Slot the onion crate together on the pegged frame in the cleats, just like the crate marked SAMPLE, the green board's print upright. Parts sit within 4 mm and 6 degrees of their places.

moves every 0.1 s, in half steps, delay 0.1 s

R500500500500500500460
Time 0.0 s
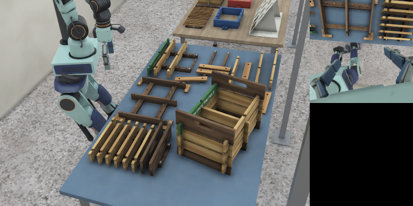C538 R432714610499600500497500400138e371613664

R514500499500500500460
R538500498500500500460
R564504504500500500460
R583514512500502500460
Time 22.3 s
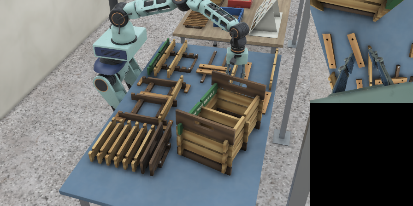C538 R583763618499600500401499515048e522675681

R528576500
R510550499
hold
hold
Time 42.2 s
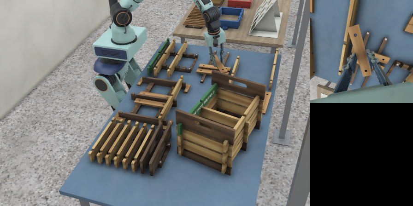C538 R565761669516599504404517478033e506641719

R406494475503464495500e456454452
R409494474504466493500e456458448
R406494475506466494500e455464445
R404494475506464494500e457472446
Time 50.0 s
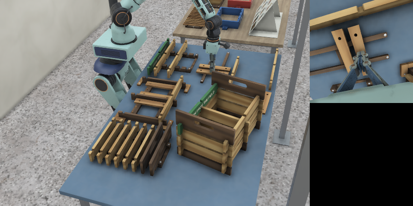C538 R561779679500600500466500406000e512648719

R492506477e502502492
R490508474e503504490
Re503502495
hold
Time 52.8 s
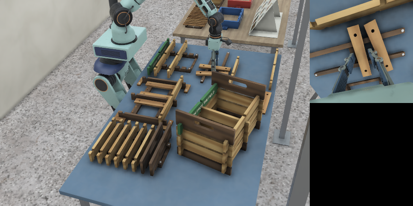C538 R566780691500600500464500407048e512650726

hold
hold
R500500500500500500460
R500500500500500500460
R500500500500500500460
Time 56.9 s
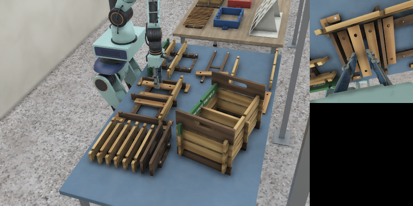C538 R486770640501600501464501407033e483624685

R500524500e509512480
R500520500e508510482
R500520500
R498514499
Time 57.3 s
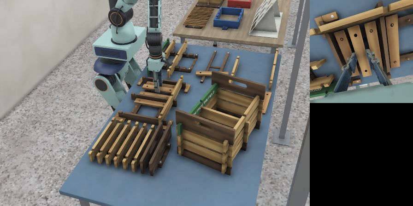C538 R486776640501600501464501407033e485628681

R500506500
hold
hold
hold
R498500499500500500510
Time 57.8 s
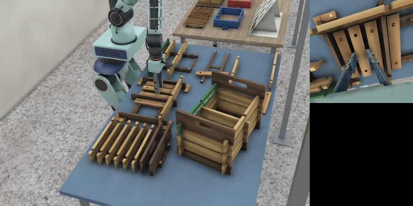C538 R486777640501600501464501407033e486629679

R500500500500500500505
R500500500
hold
R503490502
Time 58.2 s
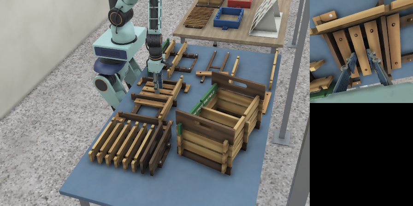C538 R486777640501600501464501407038e486629679

R512472507
R531458515500498500500
R554452526500496500500
R573450534500494500500
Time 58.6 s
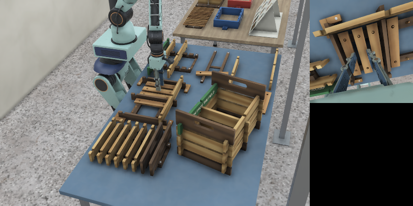C538 R489772641501600501465501406038e485626685

R580450538500494500500
R583456540500494500500
R588466540500494500500
R591480542500494500500e519510543
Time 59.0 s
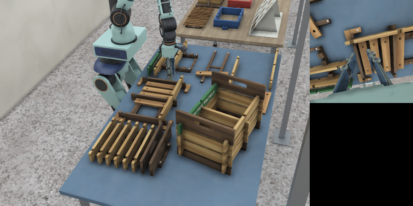C538 R506761650501600500469500405038e484622700

R593496543500492500500e531518538
R593506543501492498500e538524531
R592512545501494498500
R592516545501494498500
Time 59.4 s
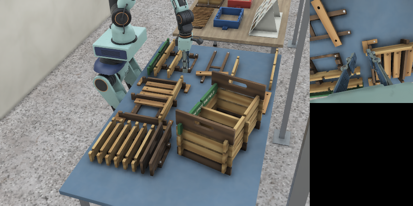C538 R526759659500600500474500403038e490626709

R591522542500492500500
R589526541500492500500
R590530544501494498500
R578536537499494497500
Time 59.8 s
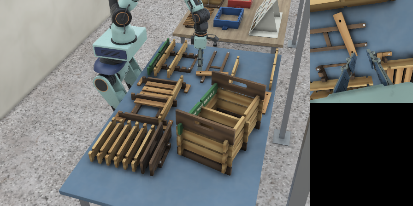C538 R546764669499600500480500402038e500634714

R562542528
R542538519501498498500
R517518507501498498500
hold
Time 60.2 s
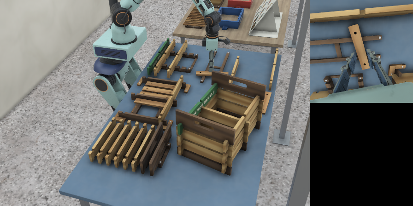C538 R560773676499600500482500402038e509644717

hold
hold
hold
R501518498500500500510
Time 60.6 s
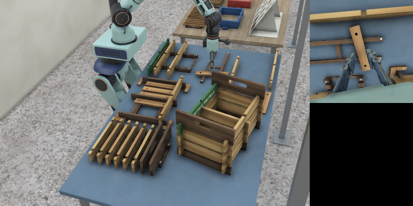C538 R560773676500600500483500401038e509644716

R503534499e517522503
R504536500
R502526501
R500514500
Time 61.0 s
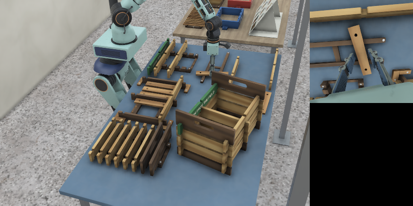C538 R561779676500600500483500401048e512647716

hold
hold
hold
R500500500500500500460
R500500500500500500460
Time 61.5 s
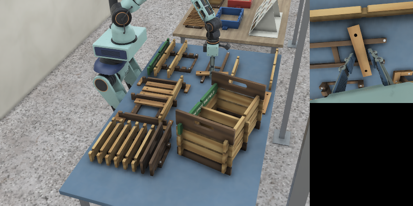C538 R561780676500600500483500401048e512648716

R500500500500500500460
R500500500500500500464
hold
hold
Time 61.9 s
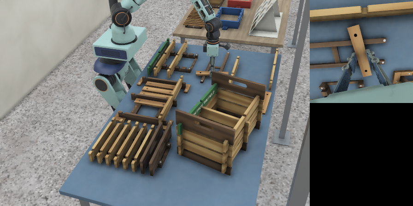C538 R561780676500600500483500401033e512648716

R498486499
R497464498
R483446486497502501500
R461440467495504502500
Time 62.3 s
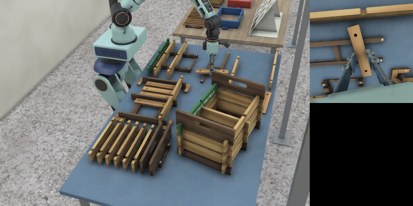C538 R560775676500600500483500402033e511646716

R442442449493504501500
R430450437492504502500
R425462433491504504500e467468493
R422470431491506504500e472474493
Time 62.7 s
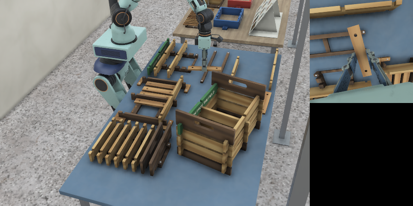C538 R547763664500600494480494402033e502636715

R418478430489506503500
R418484429488504505500
R420490430488504505500
R419494427488506505500
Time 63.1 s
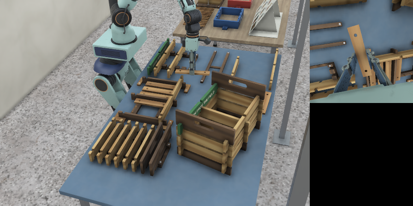C538 R530759648497599486477486404033e495630712

R418496426489506503500
R417498428491504504500e494496474
R418498429490506506500e497498473
R418498429488506505500e495498468
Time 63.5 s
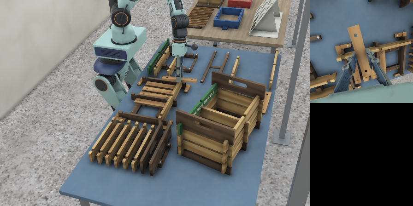C538 R511758632494598479473479406033e492628706

R419498427489504503500e495498465
R418498429489504503500e495500460
R418498429488506505500e492500457
R418498429488506505500e492502454
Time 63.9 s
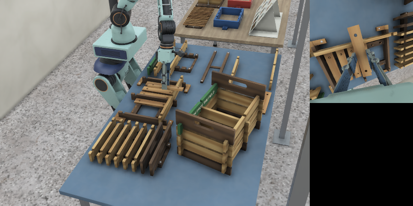C538 R494757616491596472470471409033e490627697

R418500429488506505500
R418500429488506505500
R428510436491504504500
R443526450494502503500
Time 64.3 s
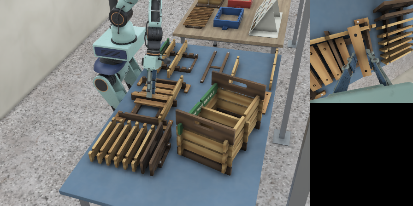C538 R476758600487593465467462413033e488627685

R464526466495502502500
R483512486
hold
hold
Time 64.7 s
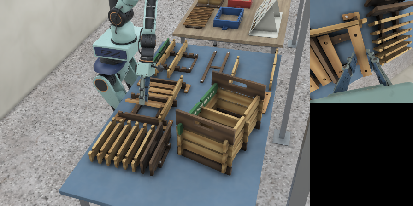C538 R469762594486592462467460415033e485629675

hold
R501502498
R502508497
R502526497
R501544498500498500500
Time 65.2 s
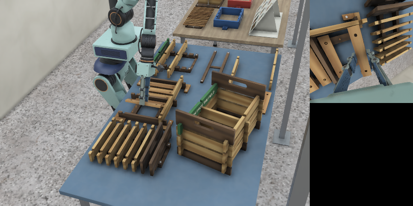C538 R469763593486592462467460415033e485630675

R500548500
R499542502
R499532502
R500524500
